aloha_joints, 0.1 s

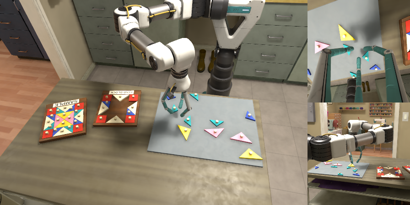R joints 105 48 -94 91 -84 93 -4, 565 -207 68, 0 -1 -100, -68 -74 0, 38, tips 0 -26 199, 21 12 199, -22 13 199. Torso joints 287. Base. Camera 1143 -126 758, -65 -21 -73, -23 97 -7
[1.828, 0.838, -1.637, 1.590, -1.469, 1.631, -0.077, 0.21, 0.000, -0.026, 0.199, 0.021, 0.012, 0.199, -0.022, 0.013, 0.199, 0.287, 0.000, 0.000, 0.000]

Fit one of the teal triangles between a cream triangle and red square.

[1.824, 0.692, -1.635, 1.584, -1.452, 1.611, -0.121, 0.21, 0.000, -0.026, 0.199, 0.022, 0.012, 0.199, -0.021, 0.012, 0.199, 0.287, 0.000, 0.000, 0.000]
